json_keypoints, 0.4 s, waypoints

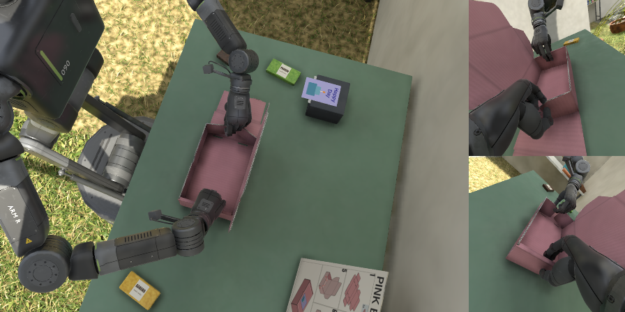R 436 -185 57, 3 4 -100, 8 100 4, 11, tips 13 32 124, 22 58 124, 7 59 123, -10 43 53, -22 42 50. L 418 69 43, -14 -29 -95, -37 90 -22, 0, tips 18 -39 105, 19 -53 108, 6 -45 63, -11 -43 56, -22 -41 51. Base. Camera 544 -384 1153, -7 32 -94, 96 29 3
{"right": {"points": [432.3, -189.9, 176.6, 434.4, -200.9, 56.1, 436.9, -170.1, 57.3], "thumb": [13.4, 32.3, 124.4], "index": [22.2, 57.6, 123.8], "middle": [7.2, 58.9, 123.1], "ring": [-9.7, 43.2, 53.5], "little": [-21.9, 41.8, 50.3]}, "left": {"points": [433.9, 104.1, 157.0, 413.9, 78.2, 41.1, 421.3, 60.1, 45.6], "thumb": [17.6, -39.0, 105.3], "index": [18.9, -52.8, 108.4], "middle": [6.3, -44.8, 63.0], "ring": [-10.5, -43.3, 55.6], "little": [-22.2, -41.4, 50.9]}, "base": [0.0, 0.0, 0.000]}

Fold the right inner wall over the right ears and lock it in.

{"right": {"points": [432.9, -189.7, 184.6, 434.2, -210.1, 63.8, 438.1, -161.1, 65.6], "thumb": [14.4, 23.3, 124.3], "index": [23.2, 68.3, 124.8], "middle": [6.3, 68.9, 124.8], "ring": [-9.6, 40.5, 61.9], "little": [-21.7, 39.7, 56.3]}, "left": {"points": [433.5, 103.6, 152.4, 412.2, 77.8, 36.7, 419.6, 59.8, 41.1], "thumb": [20.7, -55.5, 95.7], "index": [23.9, -34.9, 93.5], "middle": [6.2, -44.6, 63.5], "ring": [-10.7, -42.8, 56.0], "little": [-21.7, -41.3, 51.2]}, "base": [-0.1, 0.0, 0.000]}
